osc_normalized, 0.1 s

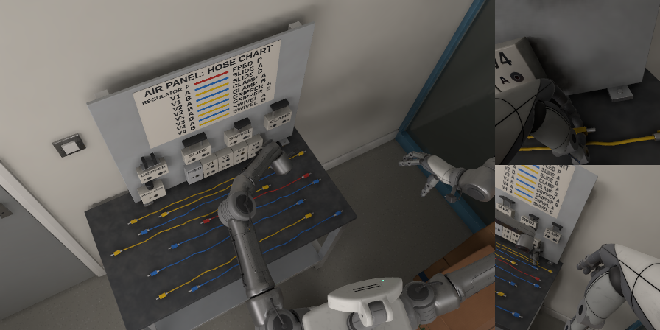R 455 -299 397, 16 24 -96, 94 27 23, 104, tips 9 -10 133, 25 112 135, 6 113 135, -11 113 131. L 822 65 4, 17 -30 -94, -83 -55 2, 4, tips 16 -30 121, 21 -53 122, 7 -47 77, -11 -44 68. Base. Camera -90 383 1598, 49 -11 -87, -17 -98 2

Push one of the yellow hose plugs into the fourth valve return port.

[0.000, 0.000, 0.000, 0.000, 0.000, 0.000, -1.00, 0.000, 0.000, 0.000, 0.000, 0.000, 0.000, 0.000, 0.000, 0.000, 0.000, 0.000, 0.000, 0.000, 0.000, 0.000, 0.000, 0.000, 0.000, 1.00, 0.000, 0.000, 0.000, 0.000, 0.000, 0.000, 0.000, 0.000, 0.000, 0.000, 0.000, 0.000, 0.000, 0.000, 0.000]
